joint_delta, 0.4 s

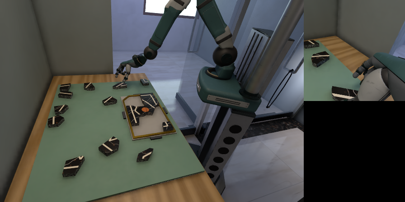R joints -2 33 126 -25 45, 599 55 74, 27 43 -86, 85 -53 0, 37, tips 15 11 124, 15 83 126, 6 43 74. Torso joints 662. Base. Camera 261 866 515, 13 -82 -56, -97 -23 11

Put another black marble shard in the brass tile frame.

R500485502513500501t500500500i500500500m500500500 T465 B500500500
